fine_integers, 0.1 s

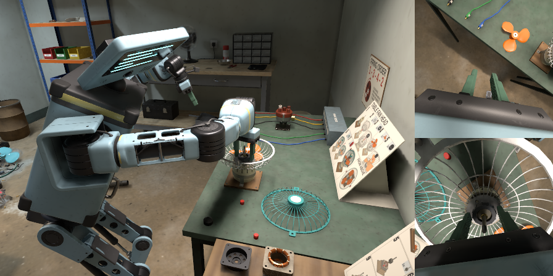R 571 13 919, 2 0 -100, -74 67 -1, 58. L 406 375 1043, 42 0 -91, 0 -100 0, 30. Base. Camera 328 -951 1467, 9 90 -43, 99 -12 -4
57130,1251,91886,-12679,28549,-49,5790,40616,37505,104308,-30633,-20,-6763,3012,0,0,0

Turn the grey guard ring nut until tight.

57126,1250,91982,-12565,28601,-46,3690,40612,37502,104306,-30617,-10,-6791,3012,0,1,0
